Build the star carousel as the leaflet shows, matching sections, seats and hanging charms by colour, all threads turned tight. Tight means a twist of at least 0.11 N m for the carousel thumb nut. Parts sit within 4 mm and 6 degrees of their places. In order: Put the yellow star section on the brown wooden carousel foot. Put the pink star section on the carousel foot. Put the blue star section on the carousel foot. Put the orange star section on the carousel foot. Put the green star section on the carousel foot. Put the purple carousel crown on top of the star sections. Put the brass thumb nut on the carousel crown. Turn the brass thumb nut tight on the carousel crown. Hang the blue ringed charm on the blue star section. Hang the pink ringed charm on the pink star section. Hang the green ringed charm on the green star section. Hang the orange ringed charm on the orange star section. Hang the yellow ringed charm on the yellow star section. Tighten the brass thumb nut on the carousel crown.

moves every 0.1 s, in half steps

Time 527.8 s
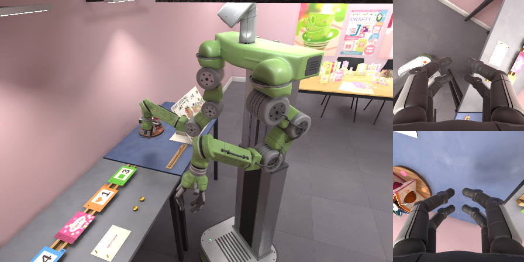C532 R411708577481595524490522403013t518486646i518515647m482514647r482485647e492667535 L485676404472594483404472503024t519520647i518480646m482480646r482520646e566652441

R503554446516436486500
R526546453529440475500
R546536461537448466500
R556532466541454458500
R564526470543460453500
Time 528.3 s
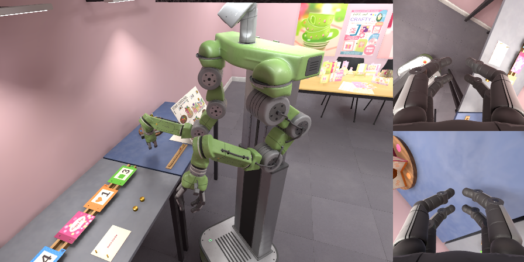C532 R420719566492590543544542421013t518486646i518515647m482514647r482485647e500670529 L485676404472594483404472503024t519520647i518480646m482480646r482520646e566652441

R567524475544466449500
R572520482543472447500
R573516485542476445500
R574512487540480444500
R570512489539484446500
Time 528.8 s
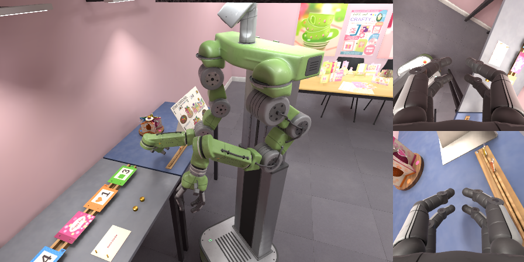C532 R439722563517565574580535451013t518486646i518515647m482514647r482485647e504670525 L485676404472594483404472503024t519520647i518480646m482480646r482520646e566652441

R567510492536488450500
R562508496532492453500
R558506497529496456500
R558506497527498457500
R558506497527500457500
